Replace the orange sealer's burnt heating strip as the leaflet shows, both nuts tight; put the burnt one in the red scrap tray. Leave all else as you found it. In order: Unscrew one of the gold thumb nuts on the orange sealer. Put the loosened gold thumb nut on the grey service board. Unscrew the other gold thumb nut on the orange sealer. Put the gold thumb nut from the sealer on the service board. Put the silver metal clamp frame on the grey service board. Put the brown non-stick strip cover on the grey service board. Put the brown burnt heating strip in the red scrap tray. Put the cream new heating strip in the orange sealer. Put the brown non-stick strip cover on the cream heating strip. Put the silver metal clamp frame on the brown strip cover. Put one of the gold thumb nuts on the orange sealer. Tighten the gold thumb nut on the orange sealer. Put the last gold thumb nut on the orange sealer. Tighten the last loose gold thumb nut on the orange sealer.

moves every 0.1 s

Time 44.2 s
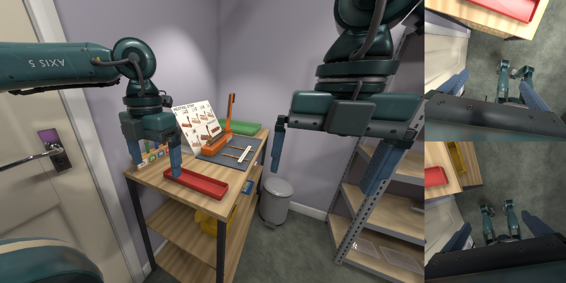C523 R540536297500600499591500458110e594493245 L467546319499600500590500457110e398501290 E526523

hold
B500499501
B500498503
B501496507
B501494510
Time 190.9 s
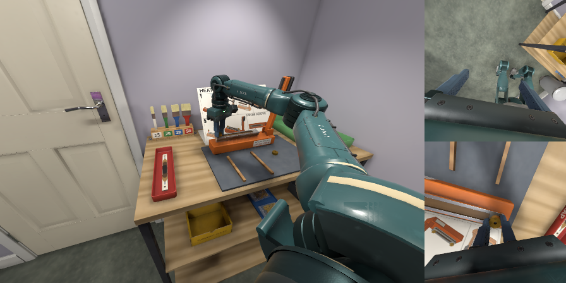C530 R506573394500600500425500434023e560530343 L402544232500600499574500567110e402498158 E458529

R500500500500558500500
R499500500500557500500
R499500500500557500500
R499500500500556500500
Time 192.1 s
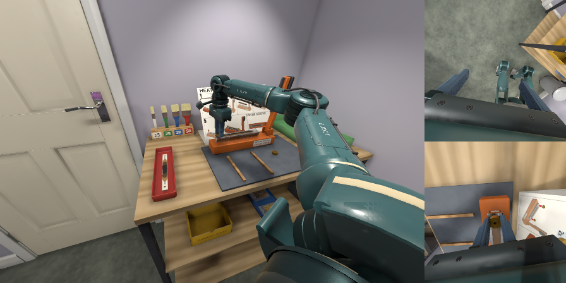C530 R506573394500600500453500588023e560528343 L402544232500600499574501567110e402498158 E458529

R499500500500500500508
hold
hold
R501500500500487500500
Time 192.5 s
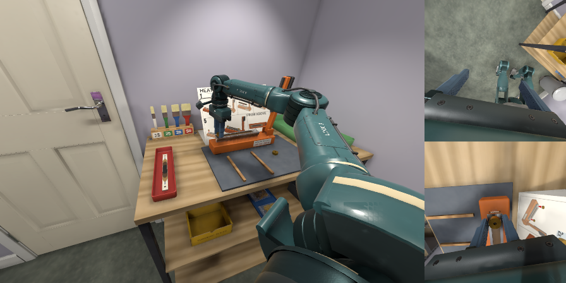C530 R506573394500600500451500587031e560528343 L402544232500600499574500567110e402498158 E458529

R501500500500464500500
R500500500500448500500
R500500500500443500500e501499499
R500500500500442500500
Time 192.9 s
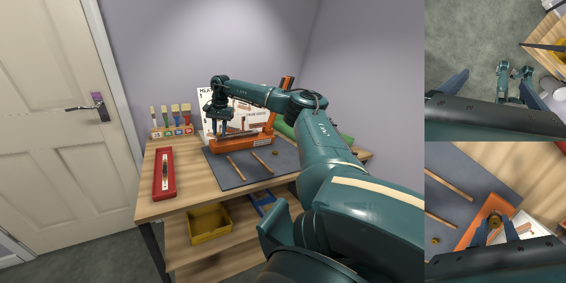C530 R506573394500600500405500530031e560528343 L402544232500600499574500567110e402498158 E458529

R500499500500443500500
R500500500500443500500
R500500500500444500500
R500500500500444500500
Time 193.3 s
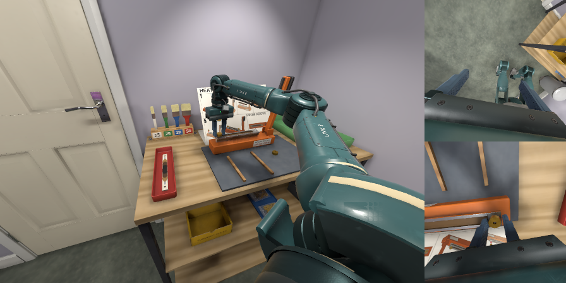C530 R506573394501600500414500448031e560529343 L402544232500600499574500567110e402498158 E458529

R500500500500442500500e501499499
R500500500500442501500
R500500500500442501500
R501501500500444500500
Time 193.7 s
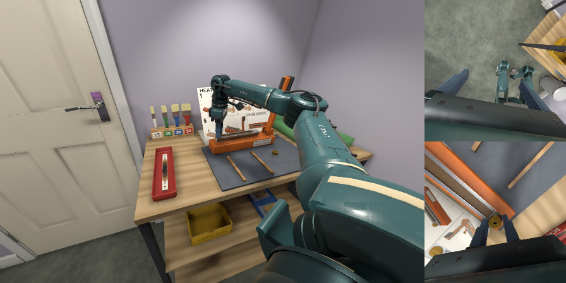C530 R506573394500600500484500401031e561530343 L402544232500600499574500567110e402498158 E458529

R500500500500443500500
R500500500500443500500
R500500500500443500500e500499500
R500500500500443500500
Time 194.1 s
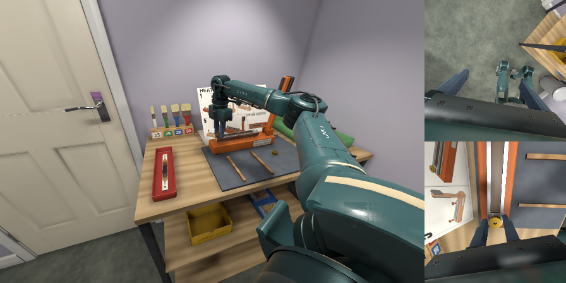C530 R506574394500600500564500423031e561531343 L402544232500600499574501567110e402498158 E458529

R499499500501443500500
R500500500500443500500
R500500500500443500500
R500500500500443500500e499498500
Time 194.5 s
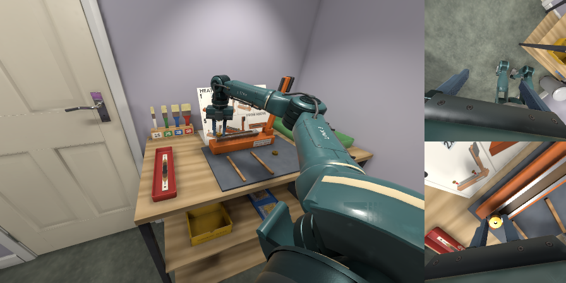C530 R506574394500600500600500498031e561531343 L402544232500600499574500567110e402498158 E458529

R500500500500443499500
R500500500500456500487
R500500500500478500500
hold
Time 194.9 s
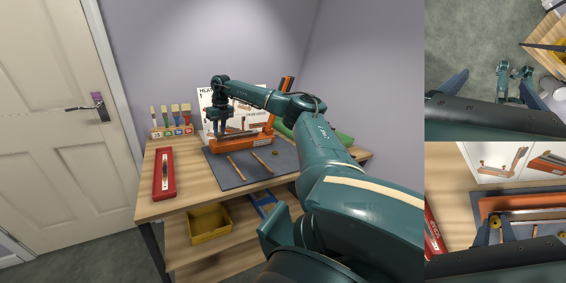C530 R506573394500600500588500547024e560531343 L402544232500600499574500567110e402498158 E458529

hold
R500500500500513500500
R500500500500536500493
R500500500500552500504
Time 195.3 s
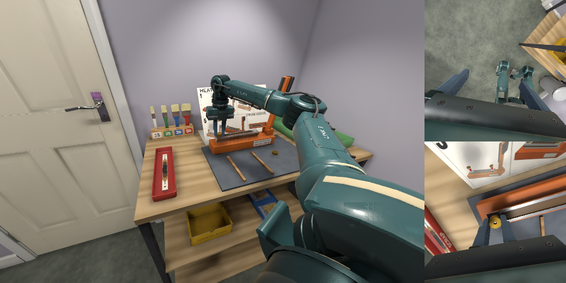C530 R506573394500600500599500515023e561531343 L402544232500600499574500567110e402498158 E458529

R500500500500556500500
R500500500500557500500e501497499
R500500500500557500500
R499500500500558500500
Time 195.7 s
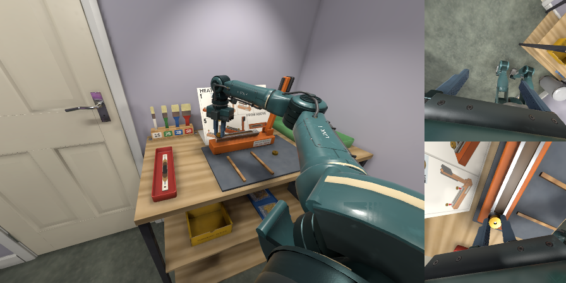C530 R506574394500600500576500435023e561530343 L402544232500600499574500567110e402498158 E458529

R500500500500557500500
R500500500500557500500e500496499
R500500500500557500500
R500500500500557500500
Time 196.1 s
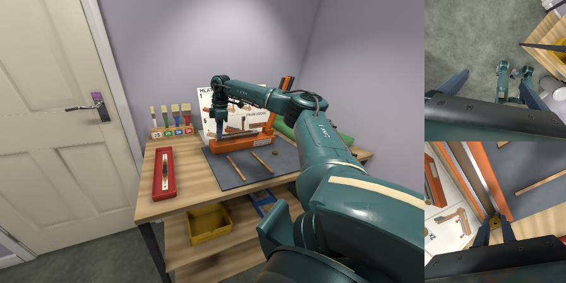C530 R506573394500600500500500400023e561529343 L402544232500600499574500567110e402498158 E458529

R500500500500557500500
R500500500500557500500
R500500500500557500500
R500500500500557500500e500496499
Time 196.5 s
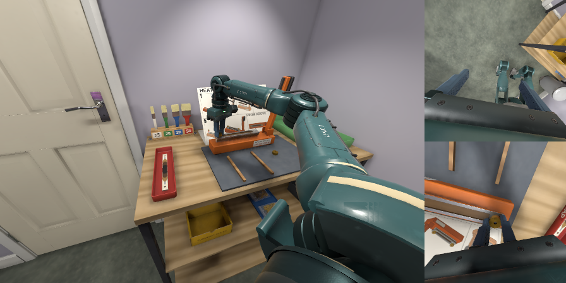C530 R506573394500600500425500434023e561530343 L402544232500600499574500567110e402498158 E458529

R499500500500557500500
R499500500500558500500
R500500500500557500500
R500500500500558500500
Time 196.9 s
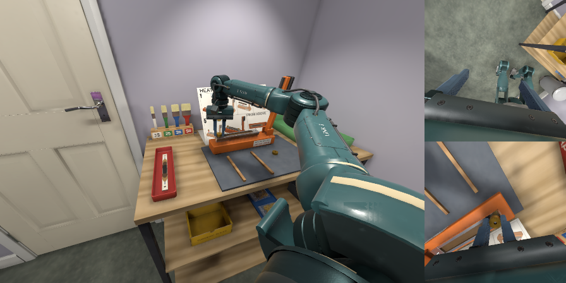C530 R506573394500600500401500514023e560529343 L402544232500600499574500567110e402498158 E458529

R500500500500556500500
R499500500500557500500e500496499
R499500500500558500500
R499500500500544500500
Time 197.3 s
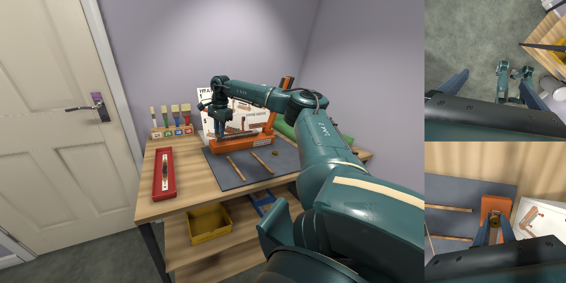C530 R506574394500600500444500583023e560528343 L402544232500600499574501567110e402498158 E458529

R499500500500521500500
hold
R499500500500501500500
hold
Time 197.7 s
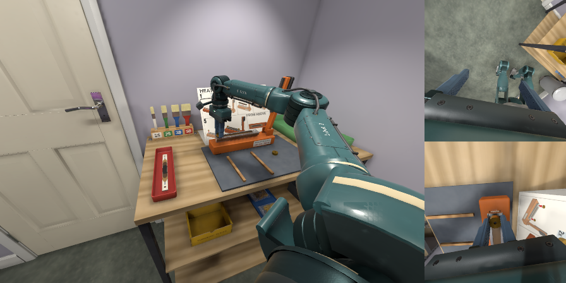C530 R506574394500600500453500588023e560528343 L402544232500600499574501567110e402498158 E458529

hold
R499500500500499500510
R499500500500499500508
hold
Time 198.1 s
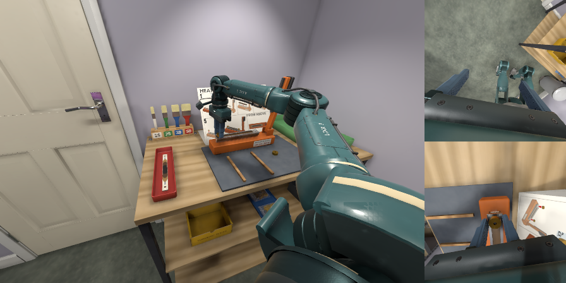C530 R506574394500600500453500588031e560528343 L402544232500600499574500567110e402498158 E458529

hold
R501500500500487500500
R501500500500464500500
R500500500500448500500
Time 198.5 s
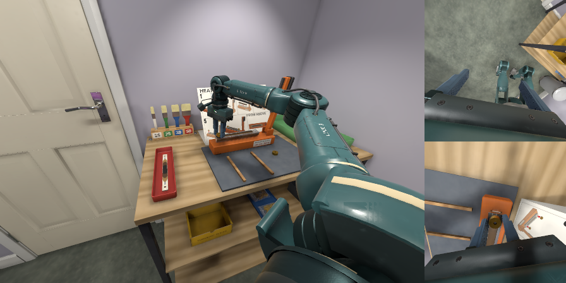C530 R506574394500600500426500567031e560528343 L402544232500600499574500567110e402498158 E458529

R500500500500444500500
R500500500500443500500e501499499
R500500500500443500500
R500500500500442500500
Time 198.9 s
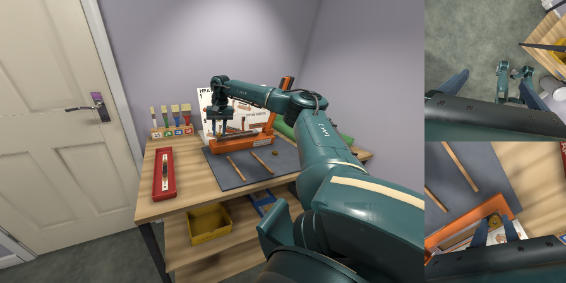C530 R506574394500600500401500488031e560529343 L402544232500600499574500567110e402498158 E458529

R500500500500442500500
R500500500500443500500
R500500500500443500500
R500500500500442500500e501499499
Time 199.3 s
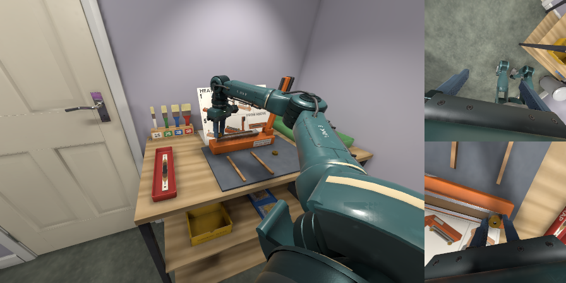C530 R506574394500600500444500417031e560530343 L402544232500600499574500567110e402498158 E458529

R500500500500443500500
R500499500500443500500
R500500500500443500500
R500500500500443500500
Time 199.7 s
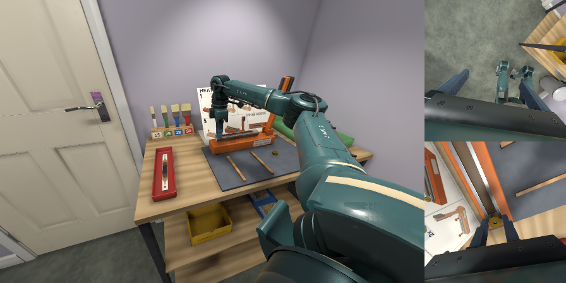C530 R506574394500600500526500404031e561530343 L402544232500600499574500567110e402498158 E458529

R500501500500443500500
R500500500500443500500e500499500
R500500500500443500500
R500499500500442500500
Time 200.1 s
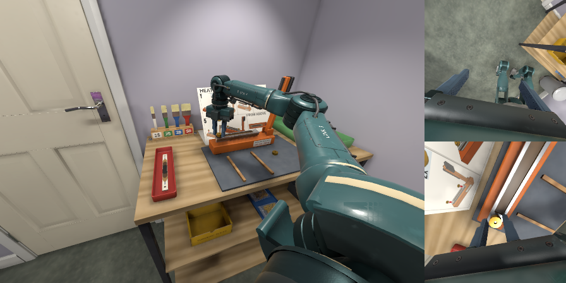C530 R506574394500600500590500457031e561530343 L402544232500600499574500567110e402498158 E458529

R500500500500443500500
R500500500500444500500
R500500500500443499500e499499500
R501501500500456499487
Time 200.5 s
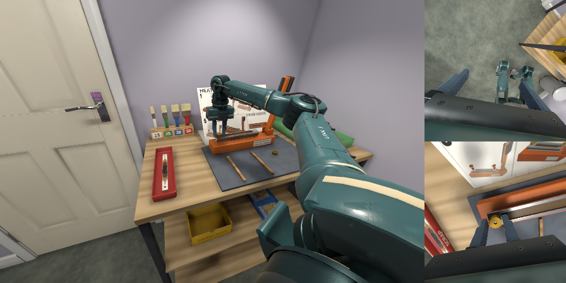C530 R506574394500600500593500538031e561531343 L402544232500600499574500567110e402498158 E458529

R500500500500478500500
hold
hold
R500500500500513500500
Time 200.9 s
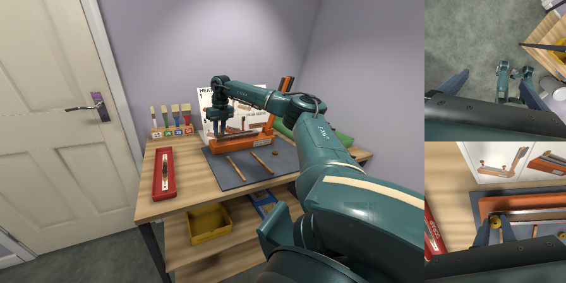C530 R506574394500600500589500546023e561531343 L402544232500600499574500567110e402498158 E458529

R500500500500535500493
R500500500500552500504
R500500500500557500500e500496499
R500500500500557500500
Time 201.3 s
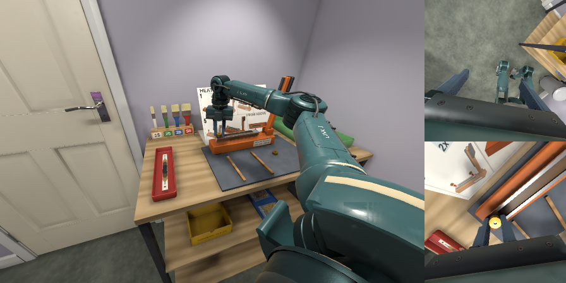C530 R506574394500600500596500473023e561530343 L402544232500600499574500567110e402498158 E458529

R500500500500557500500
R500500500500557500500
R500500500500556500500
R500500500500557500500
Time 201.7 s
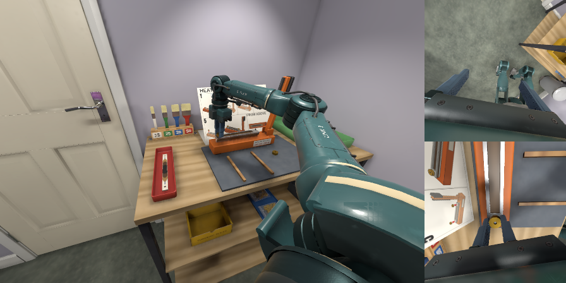C530 R506574394500600500543500410023e561530343 L402544232500600499574500567110e402498158 E458529

R500500500500557500500e500496499
R500500500500558500500
R500500500500557500500
R500500500500557500500
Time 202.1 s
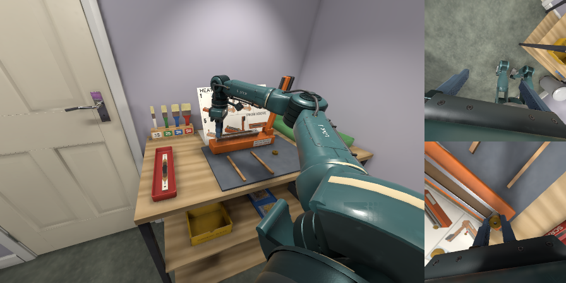C530 R506574394500600500459500409023e560529343 L402544232500600499574500567110e402498158 E458529

R500500500500558500500
R500500500500557500500
R500500500500557500500e501497499
R500500500500557500500
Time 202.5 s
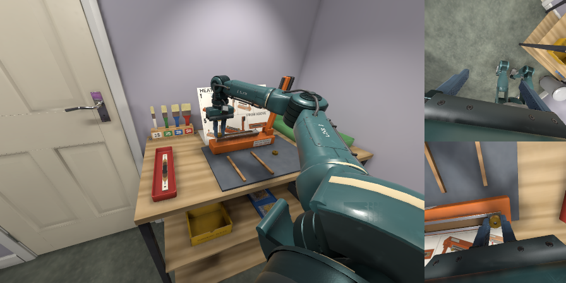C530 R506574394500600500404500471023e561529343 L402544232500600499574500567110e402498158 E458529

R499500500500558500500
R499500500500558500500
R499500500500557500500
R500500500500556500500e500496499
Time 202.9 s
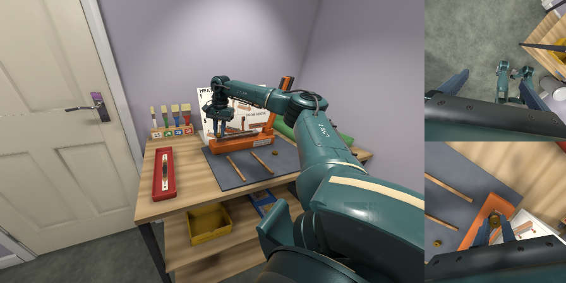C530 R506574394500600500416500554023e560529343 L402544232500600499574500567110e402498158 E458529

R500500500500557500500
R499500500500544500500
R499500500500521500500
R499500500500506500500
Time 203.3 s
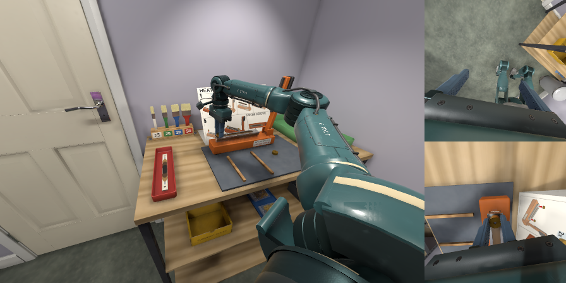C530 R506574394500600500453500588023e561528342 L402544232500600499574500567110e402498158 E458529

hold
hold
R499500500500499500510
R499500500500499500508
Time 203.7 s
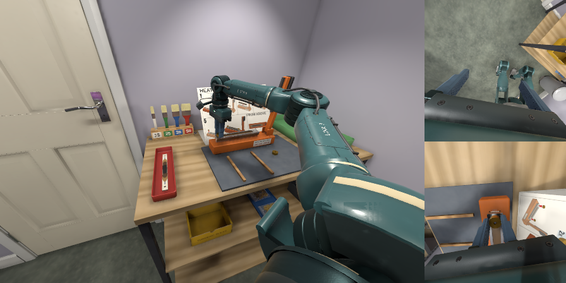C530 R506574394500600500453500588029e561528342 L402544232500600499574500567110e402498158 E458529

hold
hold
R501500500500488500500
R501500500500467500500
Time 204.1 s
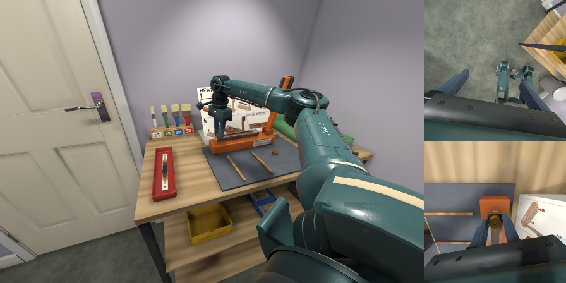C530 R506574394500600500441500581031e560528342 L402544232500600499574500567110e402498158 E458529

R500500500500453500500
R500500500500448500500
R500500500500447500500e500499500
R500500500500448500500
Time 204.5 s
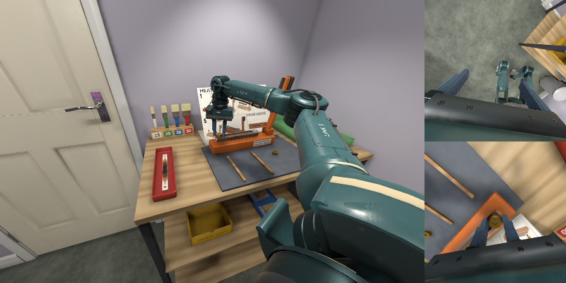C530 R506574394500600500402500517031e560529343 L402544232500600499574500567110e402498158 E458529

R500500500501448500500
R500500500501447500500
R500500500500448500500
R500500500500447500500
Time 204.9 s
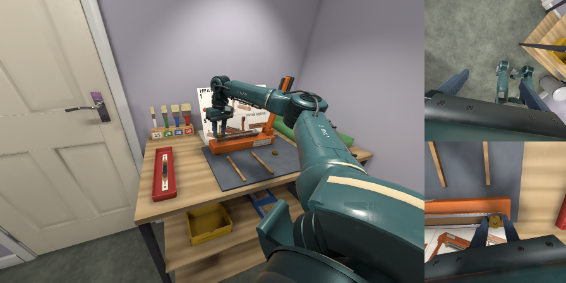C530 R506574394500600500418500442031e561530343 L402544232500600499574500567110e402498158 E458529

R500500500500448500500e499498500
R500500500500448500500
R500499500500459500469
R500500500500480500500
